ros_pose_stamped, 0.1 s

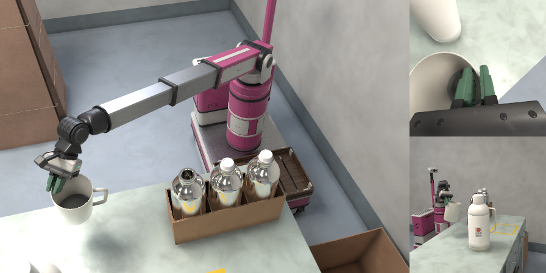R 656 -921 1097, 51 -50 -71, -53 -82 20, 11. Camera 1358 -646 1997, -65 18 -74, 26 97 0
pose: {position: {x: 0.6563, y: -0.9212, z: 1.0969}, orientation: {x: 0.896, y: -0.225, z: 0.331, w: 0.193}}
gripper: {position: 0.0111}

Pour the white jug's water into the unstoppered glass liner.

pose: {position: {x: 0.6550, y: -0.8750, z: 1.1262}, orientation: {x: 0.900, y: -0.205, z: 0.305, w: 0.235}}
gripper: {position: 0.0000}
